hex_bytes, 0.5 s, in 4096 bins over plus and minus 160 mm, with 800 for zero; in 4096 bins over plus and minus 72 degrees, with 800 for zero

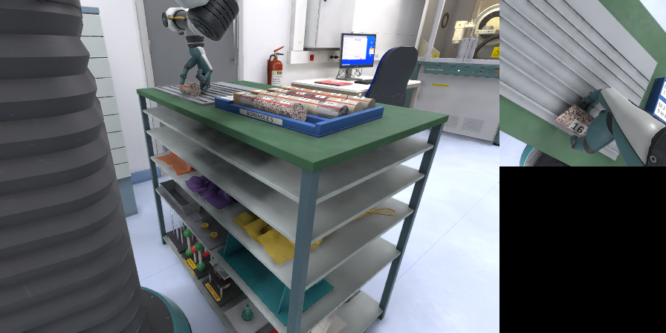R -218 137 1029, -44 84 -32, 67 54 51, 55, tips 15 11 124, 24 82 125, 6 80 125, -10 40 62, -22 40 56. Base. Camera 1060, 0 41 91, 100 -1 0

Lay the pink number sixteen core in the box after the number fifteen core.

7FF7F38036CB7F780560480080080080080080080D8228018017FC8267FC80180D800800800
